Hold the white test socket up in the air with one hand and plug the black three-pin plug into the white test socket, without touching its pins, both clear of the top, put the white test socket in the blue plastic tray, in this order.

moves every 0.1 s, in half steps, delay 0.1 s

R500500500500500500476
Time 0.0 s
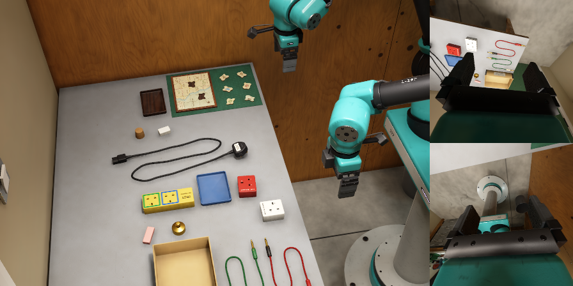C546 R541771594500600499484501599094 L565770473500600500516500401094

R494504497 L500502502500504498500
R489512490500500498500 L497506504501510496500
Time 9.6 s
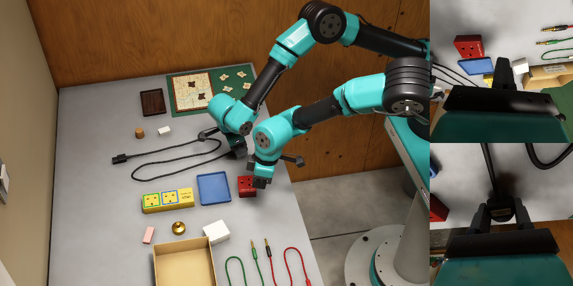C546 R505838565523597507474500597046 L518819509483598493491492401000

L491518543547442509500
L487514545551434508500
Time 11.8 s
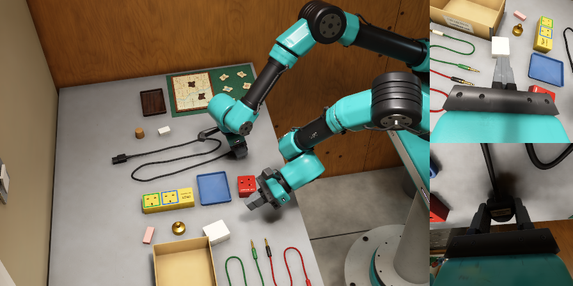C546 R505838565523597507474499597046 L509821492416543466464503593000

hold
hold
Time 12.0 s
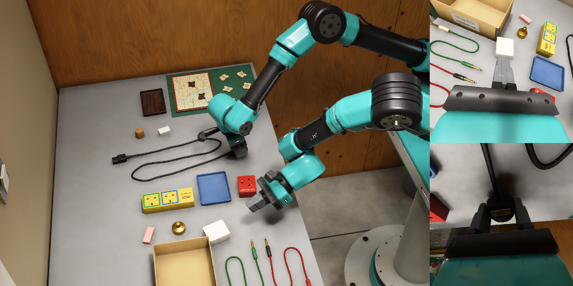C546 R505838565523597507474500597046 L510821490418542462458500591000

L496502499498500498540
L488504496500500498540
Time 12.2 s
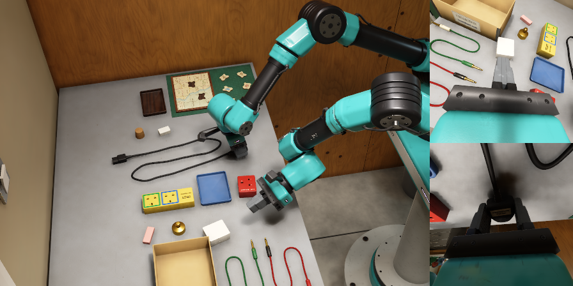C546 R505838565523597506474500597046 L510821490418542462458500591000

L475506492500500500540
L461510488500498500540
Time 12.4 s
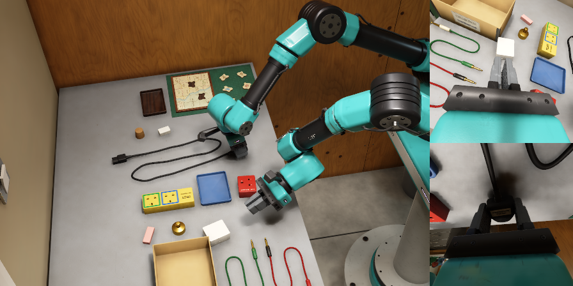C546 R505838565523597506474500597046 L509821490418543462458500591011

L450512486500496500540
L446512485500498500540
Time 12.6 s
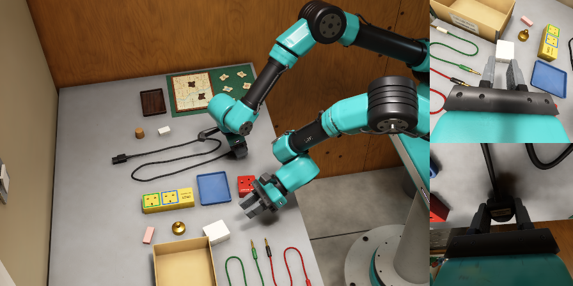C546 R505838565523597507474500597046 L505822489418543461457500590029

L446514485500498500536
L448514484500498500500
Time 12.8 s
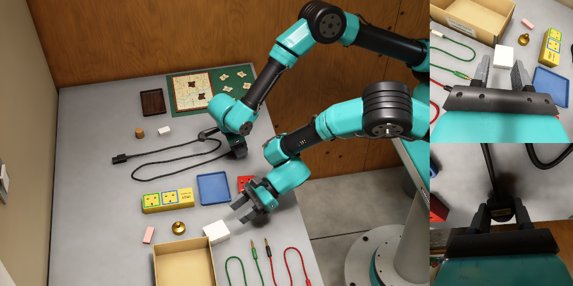C546 R505838565523597506474500597046 L499824487419543460456500590047

L454518487498498500500
L463522488
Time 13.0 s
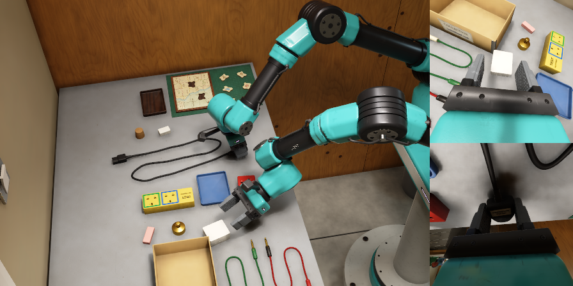C546 R505838565523597507474499597046 L495825486419543459455500589060

L472534487
L478542488
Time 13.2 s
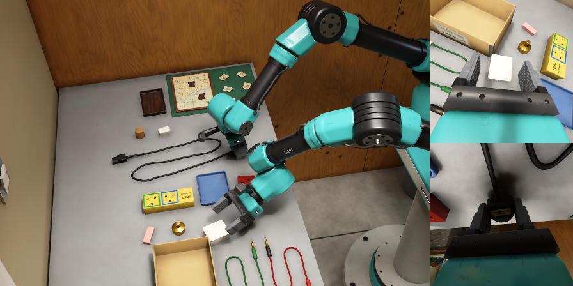C546 R505838565523597507474499597046 L490827485420543459455501589074

L479544491
L481540491
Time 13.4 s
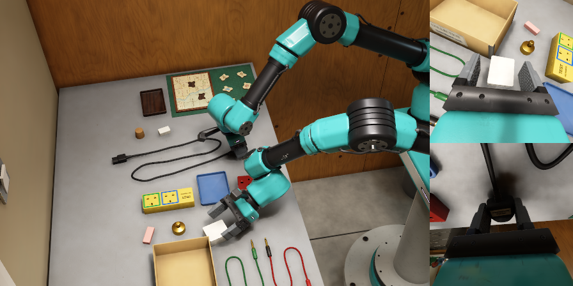C546 R505838565523597507474500597046 L486832483420543458454501589074

L489528492
L494514497
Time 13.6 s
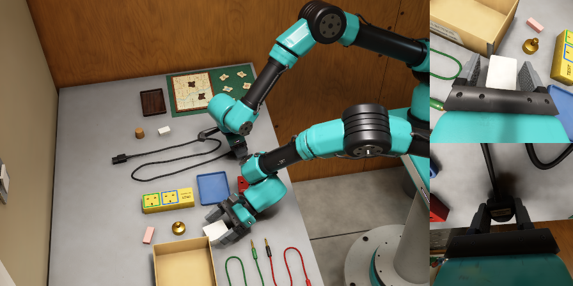C546 R505838565523597507474500597046 L485836482420542459455501589074

L498504500
hold
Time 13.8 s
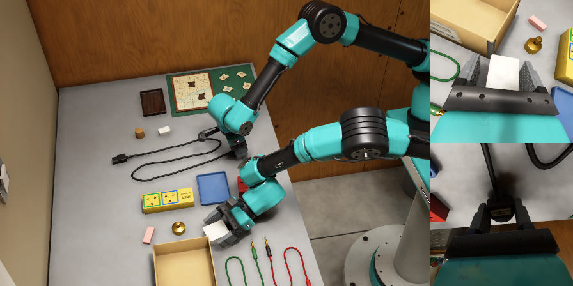C546 R505838565523597507474499597046 L483839482419542459455501589074

hold
hold
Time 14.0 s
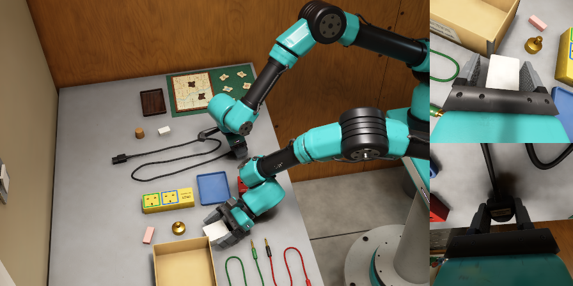C546 R505838565523597506474500597046 L483839481419542459455501589074

L497500506502502500460
L494500509502504500460
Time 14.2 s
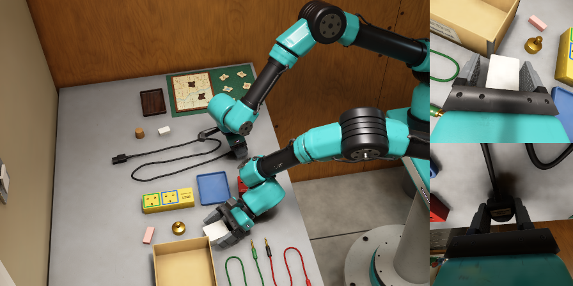C546 R505838565523597506474500597046 L483839482419542459455501589072

L497500508500504500460
L500500502500502500460
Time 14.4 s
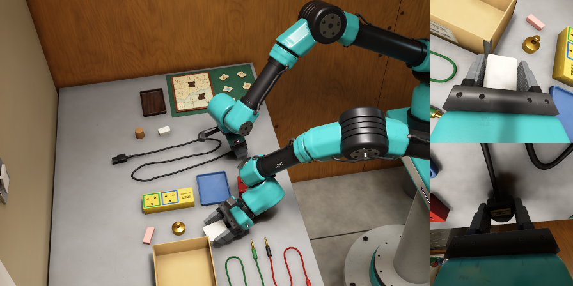C546 R505838565523597506474500597046 L483839483419543460456500590055

L500500500500500500490
L500500500500500500490
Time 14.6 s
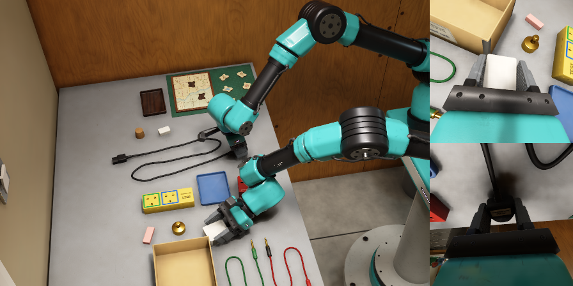C546 R505838565523597507474500597046 L483839483419543461457500590054

R500494500 L500500500500500500490
R500484500 L500498500
R500462500 L502490500
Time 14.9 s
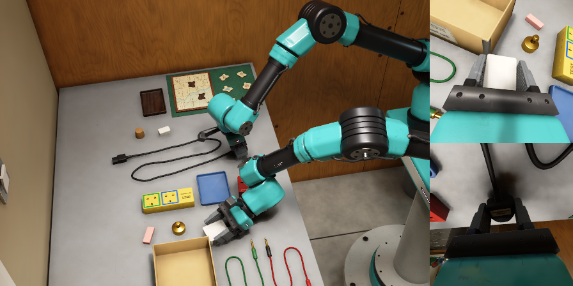C546 R505838565523597507474499597046 L483839483419543461457500590054

R500442500 L504478501
R496426499500502502500 L504450503
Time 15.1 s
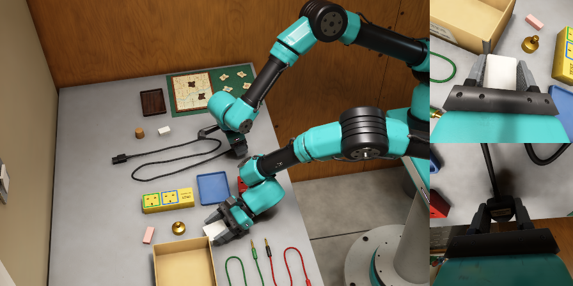C546 R505834565523597507474500597046 L483838483419543461457500590054

R494422497500504502500 L504424503
R491418494499508504500 L502412502494502499500
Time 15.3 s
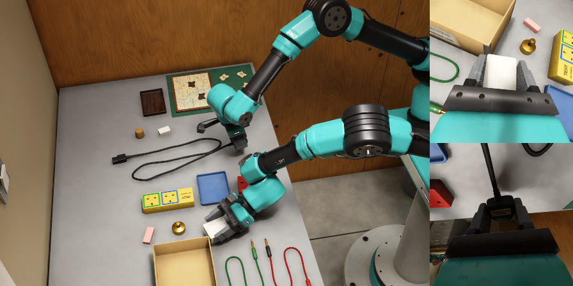C546 R504827565522597506475500597046 L483833483418543461457500590054

R485422494499512508500 L498414502485506496500
R481428493498514510500 L493434507463512490500
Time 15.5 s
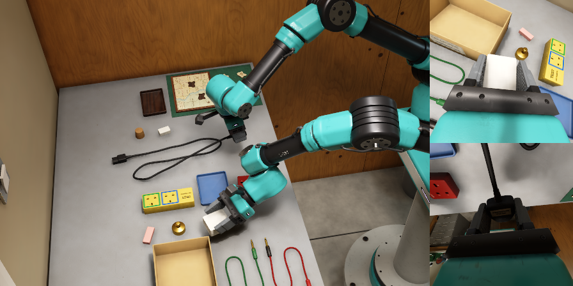C546 R504818565521598505478499597046 L484824483418542460457502590054

R481432491498514510500 L490456513442516485500
R481434491498516510500 L489474519426518480500
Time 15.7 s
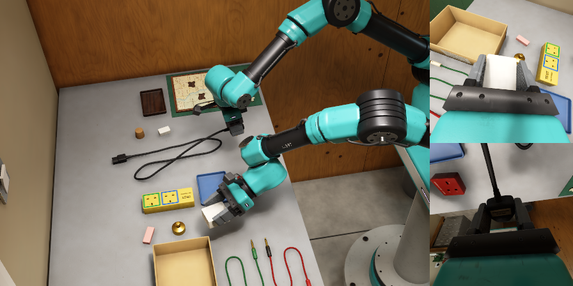C546 R502809564518598504483499599046 L483816484418540459461515591054

R481432493498516510500 L490478523417518477500
R481434493498514510500 L494482525417516475500
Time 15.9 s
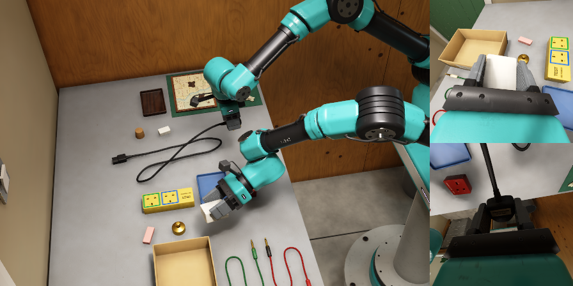C546 R500802563514599502489499599046 L482813486418534454470542586054

R481434491498514510500 L496478528415514474500
R481432493500514510500 L497478530415510473500
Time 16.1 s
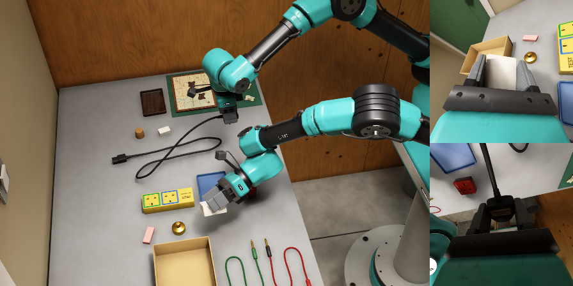C546 R497795562511599501494499600046 L481811489417526450480569570054

R481432493500516512500 L497478530417506473500
R481436493500514510500 L501476533417504473500
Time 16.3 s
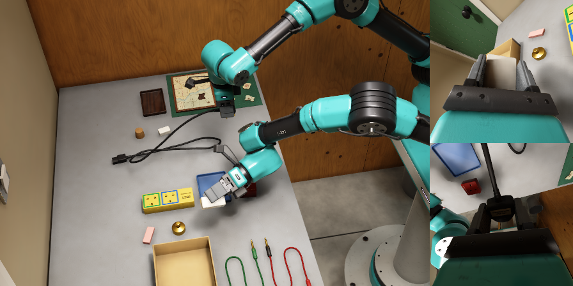C546 R495788561507600501499499600046 L481808492417518447491589545054

R483444493499512508500 L503476535418502471500
R488462496499510506500 L504476539419498471500
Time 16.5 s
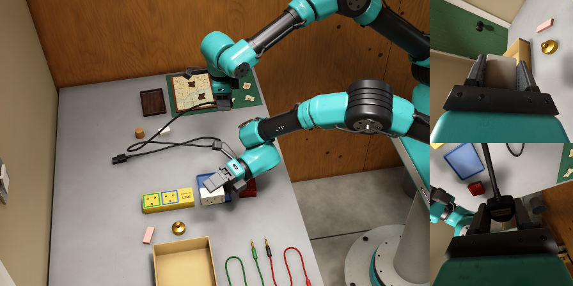C546 R493780561503600501505499600046 L481806495418509444501599515054

R494478499 L506476539419494471500
R496492499502502502500 L508474540419490471500
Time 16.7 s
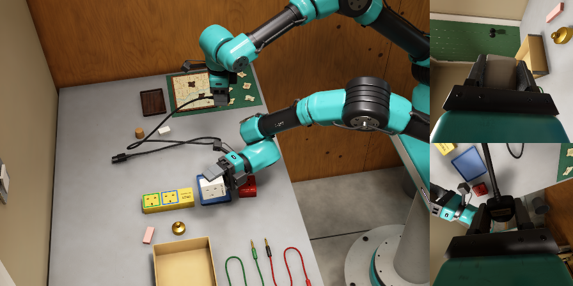C546 R492776560501600500509500600046 L481803499418500442511598485054

L510474540421488471500
R500500500 L512476542423486472500
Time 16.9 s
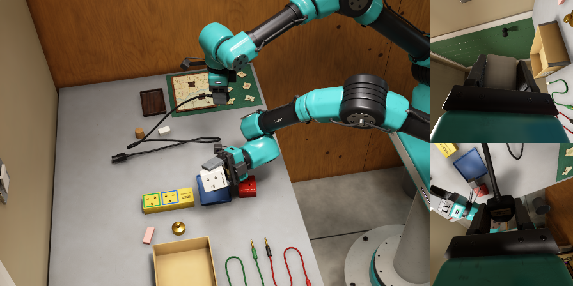C546 R492775560500600500510499600046 L482800504420491441522587456054

L513474545423482474500
L517476547427478474500
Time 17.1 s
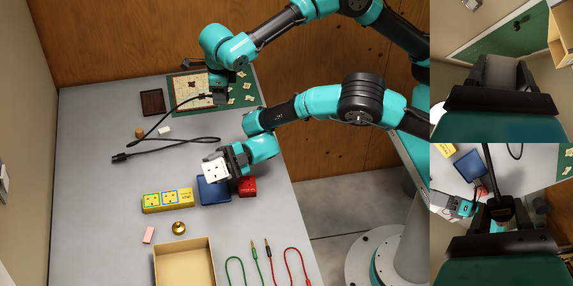C546 R492775560500600501510499599046 L483798507421484441531574440054

L519476548429474475500
L519478544435472478500
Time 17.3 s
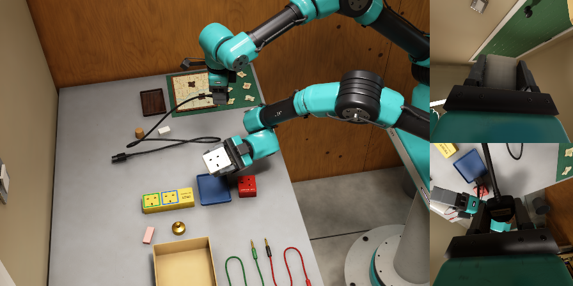C546 R492775560500600501510499600046 L485795513424473441544544422054

L518482539442474481500
L512486526462482486500
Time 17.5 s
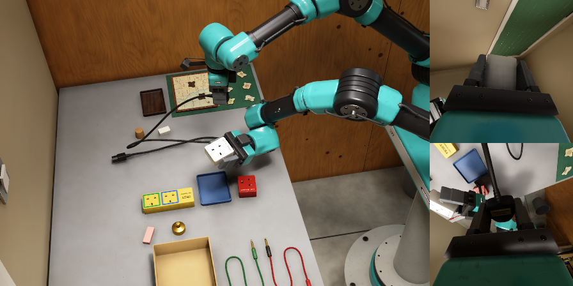C546 R492775560500600501510499600046 L487792518427464441556520419054

L506494513481490493500
L501498506492496499500
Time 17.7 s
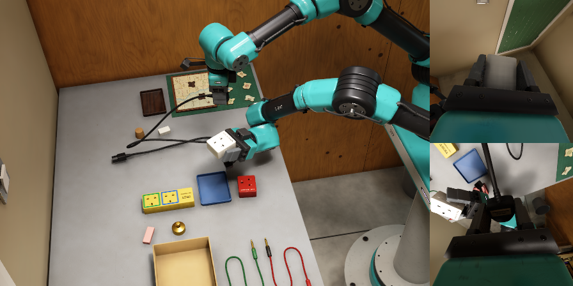C546 R492775560500600501510499600046 L489791521429459442561506421054

hold
hold
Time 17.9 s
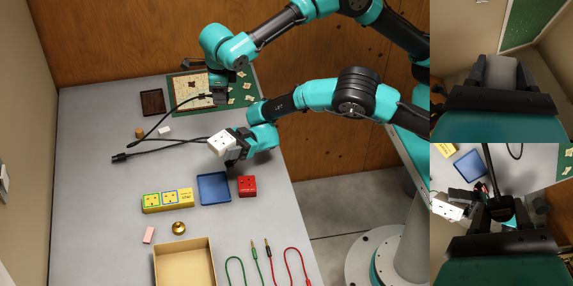C546 R492775560500600501510499600046 L489790522430457442564500423054

hold
R499500492500506502500 L500510512500506498500
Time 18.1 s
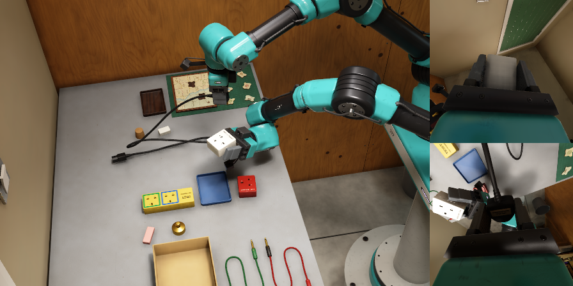C546 R492775560500600501510499600046 L489791522430457442564500423054

R497500481500514502500 L502522525500512498500
R492498462500530500500 L502526529500514498500
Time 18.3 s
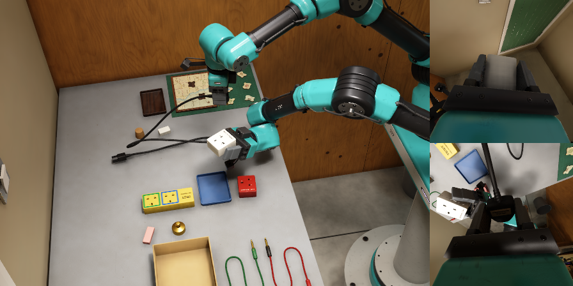C546 R492775559500600501513499599046 L489792524428458445561500421054

R486498445500546500500 L500524526500514500500
R484500435500554502500 L499516516500508500500
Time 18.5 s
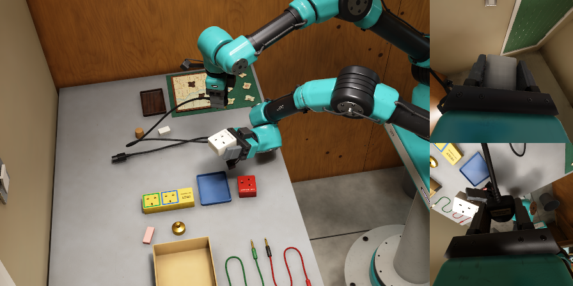C546 R490775554500600501526499597046 L489795527425458448557500418054

R484500433500556502500
R485498429498558502500
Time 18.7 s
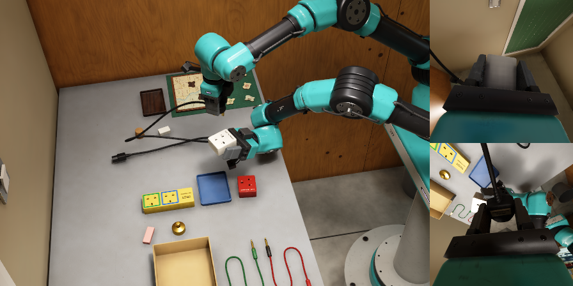C546 R488775547500600501546499589046 L489796528424458450555500416054

R485500431498558502500
R488504437500554500500
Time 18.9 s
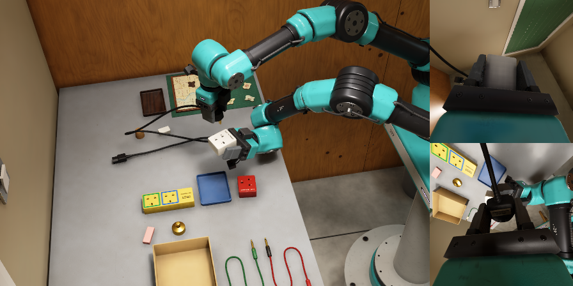C546 R487774540500600500564500576046 L489796528424458450555500417054

R494508450502544500500
R504516476500528502500
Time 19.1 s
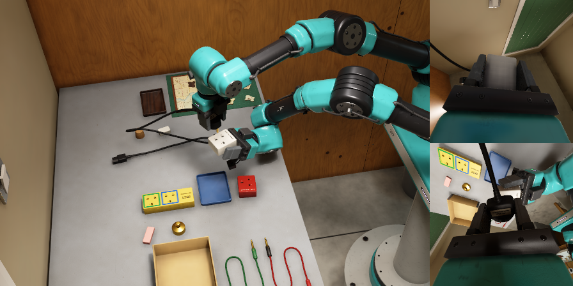C546 R486775534500600500575500566046 L489796528424458450555500417054

R513520496500514502500
R511512506
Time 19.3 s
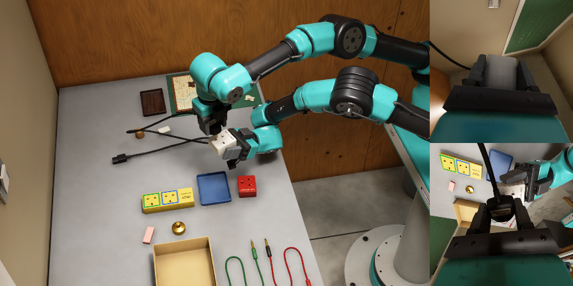C546 R486777531500600500583500556046 L489796528424458450555500417054

hold
hold
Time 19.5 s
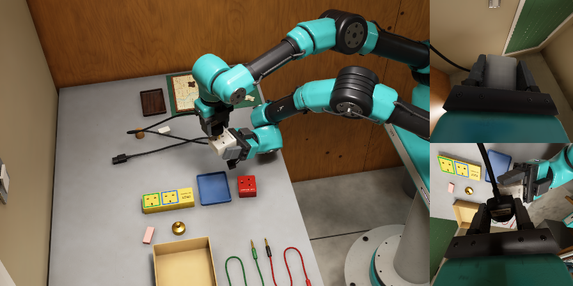C546 R487778531500600500584500555046 L489796528424458450555500417054

hold
hold
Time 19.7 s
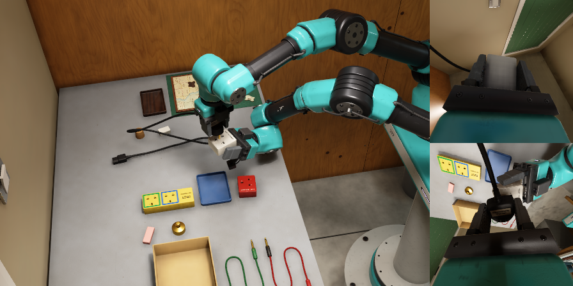C546 R487778532500600500584500555046 L489796528424458450555500417054

hold
R509502497500502498500
R515508496
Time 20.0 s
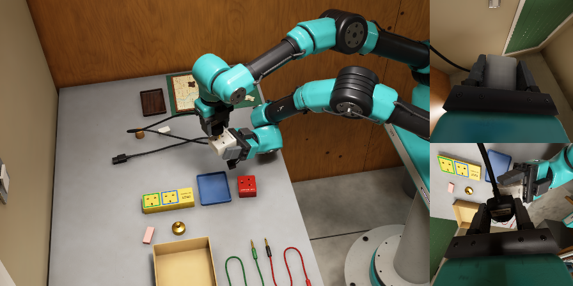C546 R487778532500600500584500555046 L489796528424458450555500417054

R515510496500502500500
R512510498500504500500
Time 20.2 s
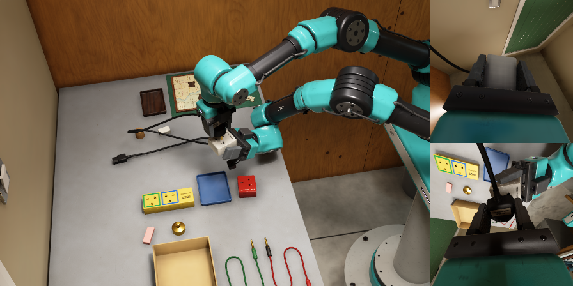C546 R489779531501600500584499554046 L489796528424458450555500417054

R509510497
R502512498
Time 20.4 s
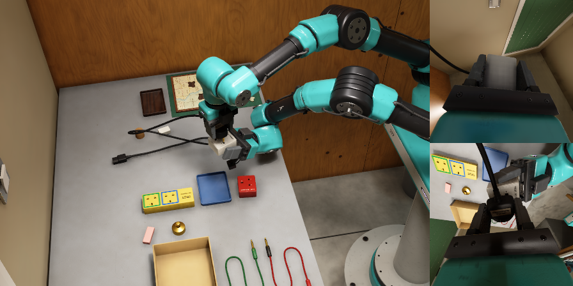C546 R490781531501600500585499553046 L489796528424458450555500417054

R500514500
R500514502
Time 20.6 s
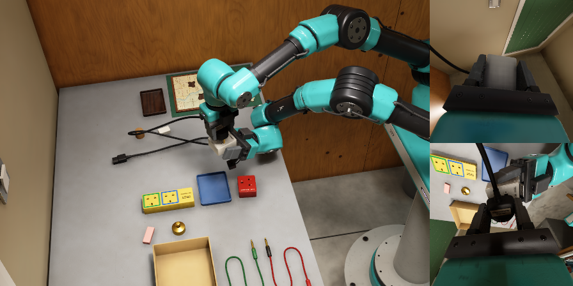C546 R491782530501600500585499553046 L489796528424458450555500417054

R500512502
R500512500
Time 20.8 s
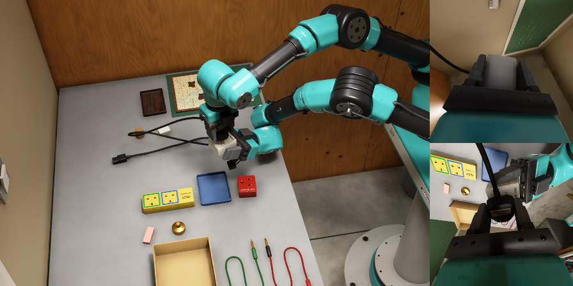C546 R491783531501600500585500553046 L489797528424459450555500417054

L500494500
R500510500
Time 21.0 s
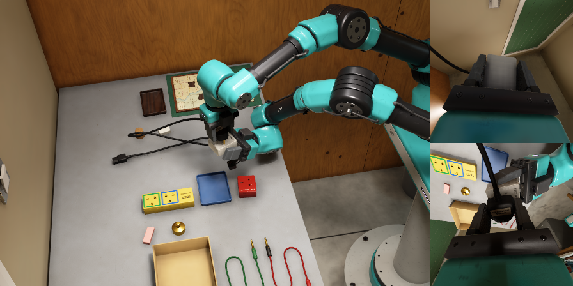C546 R490783531501600500585500553046 L489797528424459450555500417054

hold
hold
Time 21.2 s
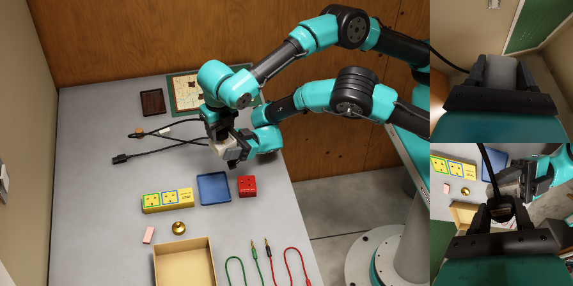C546 R490783531501600500585500553046 L489797528424459450555501417054

hold
hold
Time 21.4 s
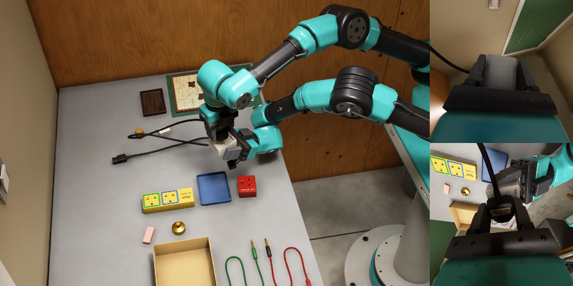C546 R490783531501600500585500553046 L489797528424459450555501417054

R500500498
R500490498502500500500
